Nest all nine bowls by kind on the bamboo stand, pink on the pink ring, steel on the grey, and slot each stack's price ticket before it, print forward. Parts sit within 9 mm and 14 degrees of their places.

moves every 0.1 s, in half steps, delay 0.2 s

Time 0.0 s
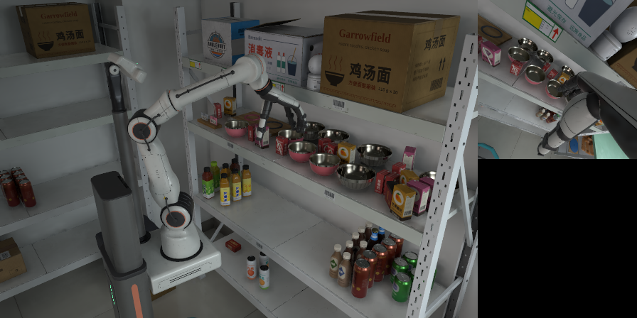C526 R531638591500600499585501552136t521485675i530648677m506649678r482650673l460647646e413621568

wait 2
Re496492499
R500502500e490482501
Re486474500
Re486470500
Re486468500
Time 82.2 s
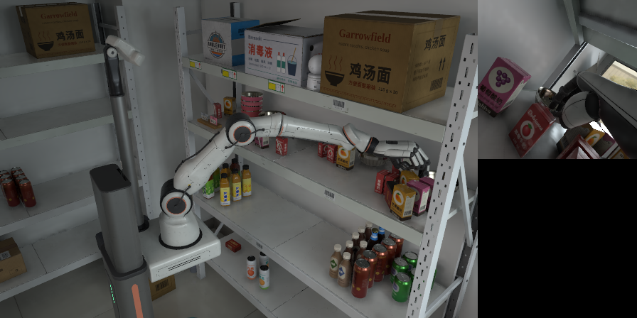C526 R659679574553582480579443476001t521554677i534576678m509578677r486558592l470556583e495629576

R500500500r500500496l501501497
R500490500r500500496l500501497
R498478499r500501496l500501497
R498468499t502513496i498493498m500495498r500501496l500501497
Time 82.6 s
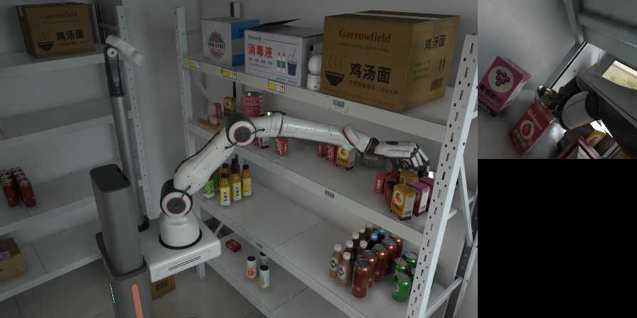C526 R659680574553582480579443476000t521555676i534575678m509577677r486558587l470558578e495629576

R497470498t501510497i498494498m500496498r500501496l500501497
R497482501r499501496l500501497
Rt501506498m500498499r499501497l500500498
Rt501507498r499502498
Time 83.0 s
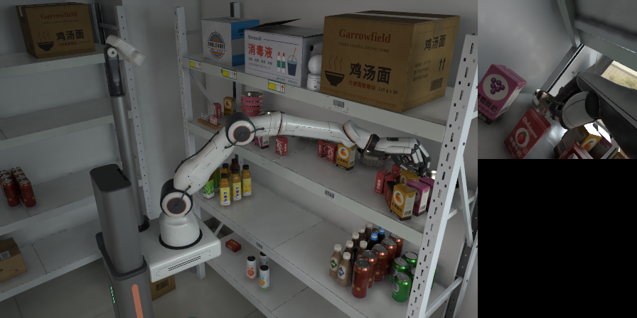C526 R659675574554582481578442475000t522560675i533573677m509574676r486559582l469560574e495628576

Rt501508497i499495498m500497499r500502500
Rt501509497r500501500
Rt501510497i499494498m499496499
Rt501505498i499498499m500500499r500499501l501499501
R498498499497498501500t500494501i501508501m500509501r500498506l501497504
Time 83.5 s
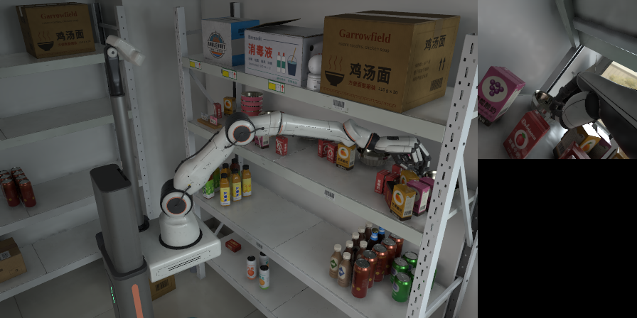C526 R660674574554582481578442475000t522561675i533573677m509574676r486561580l469560573e495628576

R501498498494496498500t500483502i501513501m500512501r500495508l501497508
R503498499491494499500t500481502i502516501m500516502r500498510l500498505
R503498499491494499500t500486501i500512500
R504498498489494498500r500501505l500500502
R502498497492494497500
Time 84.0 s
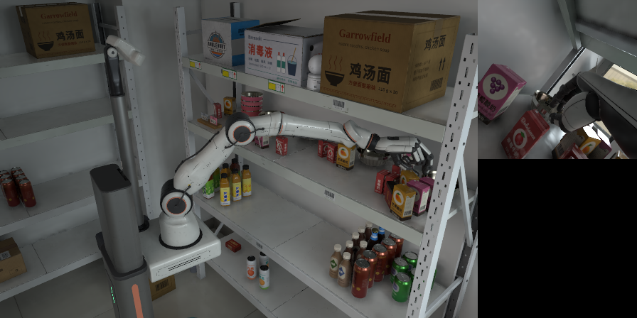C526 R660675574555581479578441480023t521544677i535588678m509588678r486556590l469556580e495629576

R501498498494496498500l501500502
R499500497497498498500l501500502
R498504499l501500502
R498510499l500500502
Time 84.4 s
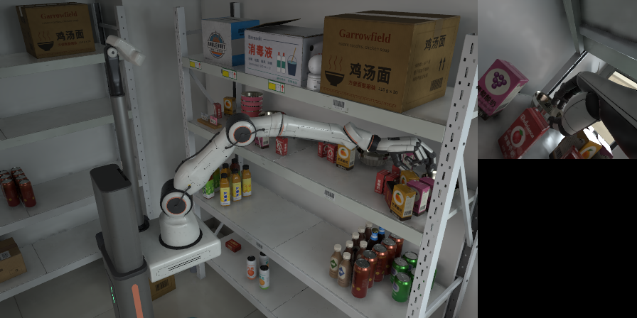C526 R662674574557579476578439487030t522541676i534592678m509592678r486557594l469556582e495629576

R497516501l500499502
R497520501
R497518501
R497514501
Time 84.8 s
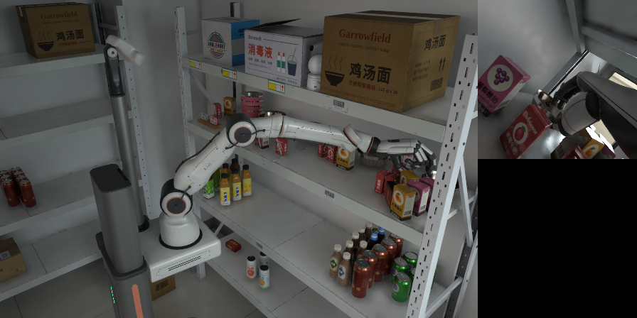C526 R662678573557578476578439487030t522541677i534592678m509592678r486557594l469555585e496630576

R497510501
R497510501
R498510499l501500500
hold
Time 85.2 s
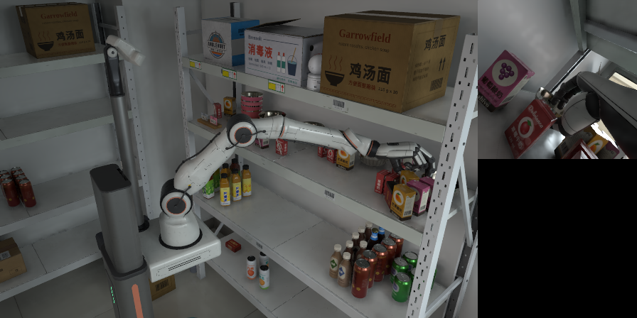C526 R662680574557578476578439487030t522541677i534592678m509592678r486557594l469555585e496630576

hold
hold
hold
Rl501499499
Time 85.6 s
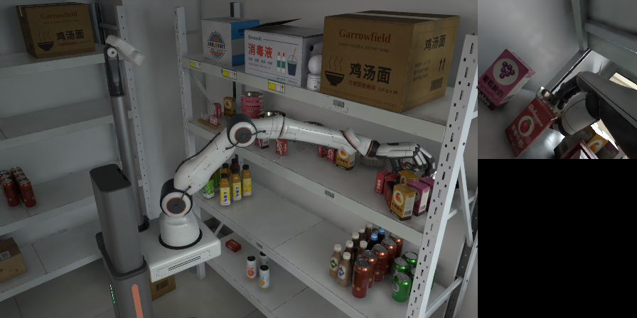C526 R661680573557579475579439488030t522541677i534592678m509592678r486557594l470556585e496630576

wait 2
R501502498500500500500
R502498497498498503500
R506498494497496505500
R506498494497494505500l500500501
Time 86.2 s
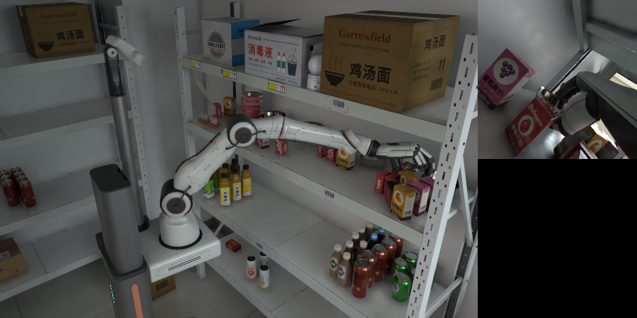C526 R662680573556579475580441489030t522541677i534592678m509592678r486557594l470555584e497630575

R503500495497496505500
R502500497
R500502500498498499500
R497502501
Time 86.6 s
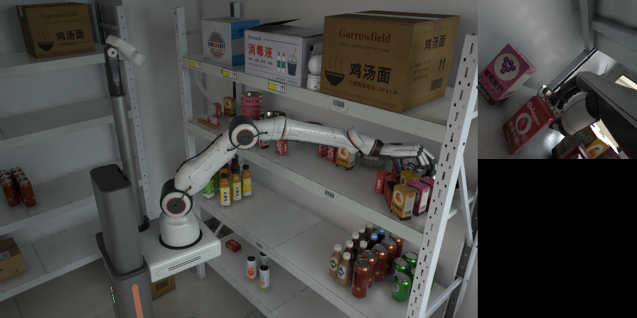C526 R663681572553581474583444493030t522541677i534592678m509592678r486557594l470555584e498632575

hold
R497498501
hold
hold
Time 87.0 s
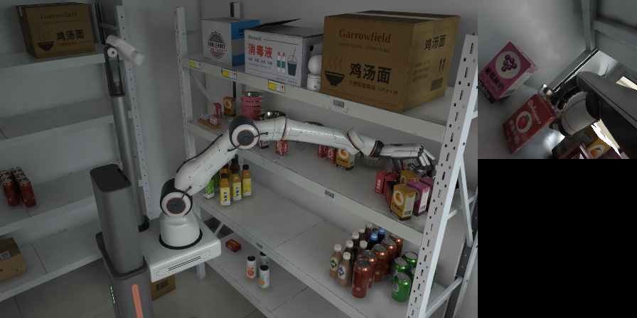C526 R663682572553581474582443494030t522541677i534592678m509592678r486557594l470555585e498632575

hold
Rt500505500i500495500m500495500
hold
Ri500495500m500495500
Rt500504500i500495500m500495500
Rt500504500i500495500m500495500
Rt500504500i500495500m500495500
